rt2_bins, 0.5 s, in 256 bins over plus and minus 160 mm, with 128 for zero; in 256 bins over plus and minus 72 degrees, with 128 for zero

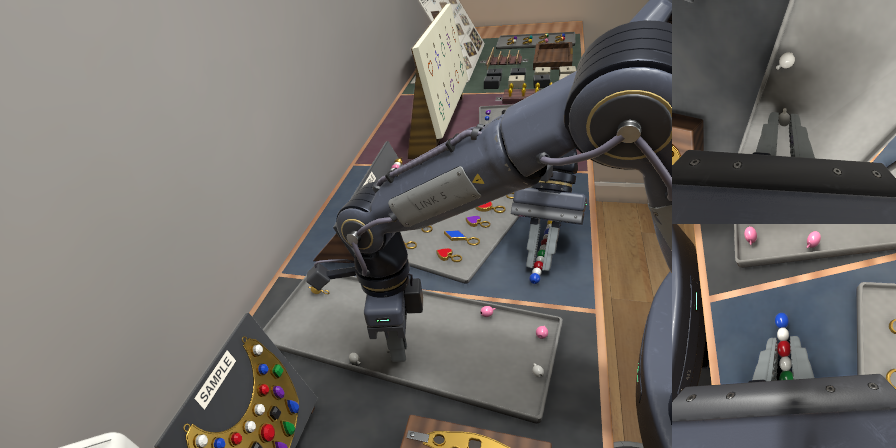R 350 -46 856, -2 57 -82, 100 4 0, 15. L 478 237 872, -6 -3 -100, 36 -93 0, 12. Base. Camera 205 719 1440, 49 -69 -53, -85 -50 -14

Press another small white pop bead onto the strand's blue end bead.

0 128 128 128 128 128 128 255 103 92 140 127 126 84 255 128 128 128
